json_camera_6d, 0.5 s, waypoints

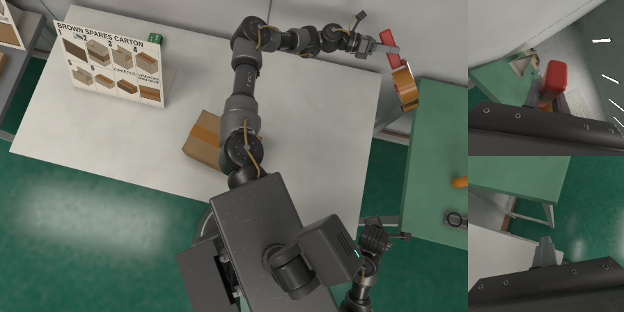R 521 262 1096, 49 6 87, 24 95 -20, 0. L 529 -351 1009, 96 23 -14, -24 46 -85, 22. Base. Camera 1271, 0 -22 -98
{"right": {"position": [0.521, 0.262, 1.096], "rotation": [0.838, -0.305, -0.452, 0.237, 0.950, -0.202], "gripper": 0.000}, "left": {"position": [0.529, -0.351, 1.009], "rotation": [0.133, -0.855, -0.501, -0.236, 0.464, -0.854], "gripper": 0.022}, "base": [0.000, 0.000, 0.000]}

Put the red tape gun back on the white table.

{"right": {"position": [0.521, 0.263, 1.096], "rotation": [0.838, -0.305, -0.453, 0.237, 0.950, -0.202], "gripper": 0.000}, "left": {"position": [0.482, -0.390, 1.028], "rotation": [-0.260, -0.937, -0.235, -0.588, 0.346, -0.731], "gripper": 0.000}, "base": [0.000, 0.000, 0.000]}
